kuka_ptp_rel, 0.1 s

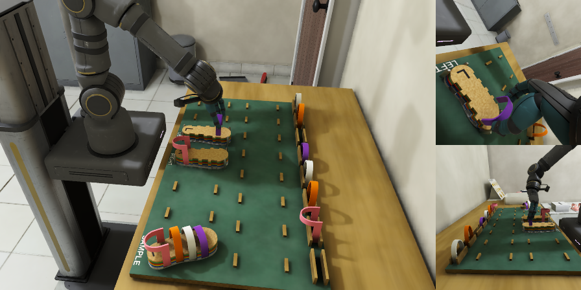R joints -9 -5 -19 133 48 55 -134, 370 57 92, 26 0 -97, 1 100 0, 52, tips 13 8 104, 17 72 105, 3 72 105. Torso joints 460. Base. Camera 448 -791 650, -8 79 -61, 99 10 1

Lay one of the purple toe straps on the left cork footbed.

PTP_REL {A1 0.07, A2 -0.20, A3 -0.11, A4 0.59, A5 0.40, A6 -0.52, A7 -0.59}
GRIP(49.2)
